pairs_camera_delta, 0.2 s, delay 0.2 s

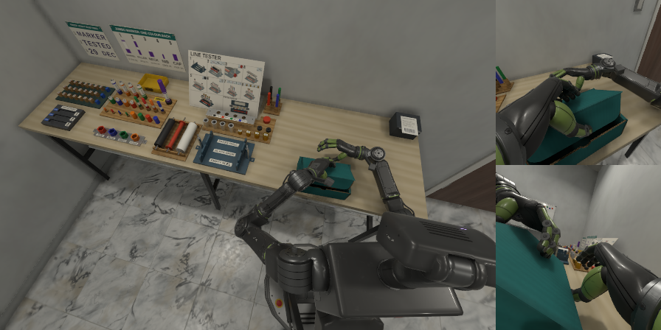R 359 -45 1043, -80 34 50, -56 -72 -40, 65, tips 13 7 124, 21 87 126, 4 87 125, -12 88 121, -27 90 109. L 354 40 951, 63 40 67, -33 92 -23, 69, tips 15 -4 125, 21 -88 125, 4 -88 125, -13 -88 121, -27 -88 109. Base. Camera 1783, -2 -49 -87

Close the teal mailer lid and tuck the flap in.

R: position x=+0 y=+0 z=+0 rotation rx=-0.1 ry=+0.0 rz=+0.1 grip=+1 thumb thumb_x=+5 thumb_y=-1 thumb_z=+0 index index_x=+0 index_y=+0 index_z=+0 middle middle_x=+0 middle_y=+0 middle_z=+0 ring ring_x=+0 ring_y=+0 ring_z=+0 little little_x=+0 little_y=+0 little_z=+0 | L: position x=+0 y=+3 z=+6 rotation rx=+3.5 ry=+0.0 rz=-0.7 grip=-16 thumb thumb_x=-2 thumb_y=-6 thumb_z=-1 index index_x=+0 index_y=+0 index_z=+0 middle middle_x=+0 middle_y=+0 middle_z=+0 ring ring_x=+0 ring_y=+0 ring_z=+0
